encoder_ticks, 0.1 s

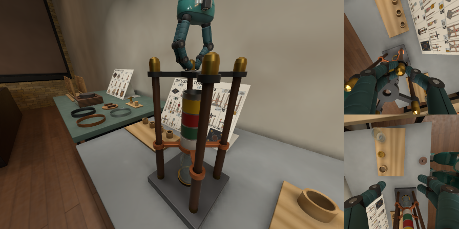R joints 104 55 -73 109 -74 92 80, 399 -99 1065, 1 -1 -100, -100 4 -1, 68, tips 0 -43 145, 12 42 147, -12 42 146. L joints 111 73 -90 100 -70 88 24, 456 253 1083, 0 2 -100, 91 -41 -1, 12, tips 0 15 145, 12 -15 146, -12 -14 146. Torso joints 484. Base. Head 43 23. Camera 176 63 1076, 67 63 -39, 68 -73 0
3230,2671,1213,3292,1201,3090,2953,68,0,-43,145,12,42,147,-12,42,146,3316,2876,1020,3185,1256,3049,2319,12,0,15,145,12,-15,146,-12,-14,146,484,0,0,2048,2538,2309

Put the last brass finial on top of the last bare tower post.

3230,2671,1214,3292,1201,3090,2953,68,0,-44,145,12,42,147,-12,42,147,3318,2876,1021,3184,1258,3052,2319,16,0,17,145,12,-17,147,-12,-16,146,484,0,0,2048,2538,2309
